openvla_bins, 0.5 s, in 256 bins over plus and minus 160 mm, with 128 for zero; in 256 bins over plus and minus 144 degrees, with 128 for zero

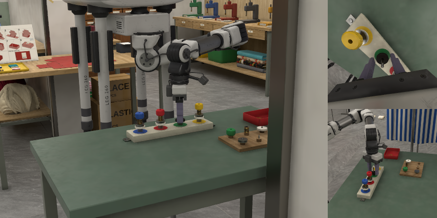R 56 29 1568, 3 97 26, -4 26 -97, 45. Base. Camera 500, -3 -96 -27

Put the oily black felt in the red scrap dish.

128 127 128 128 128 128 64 128 128 128
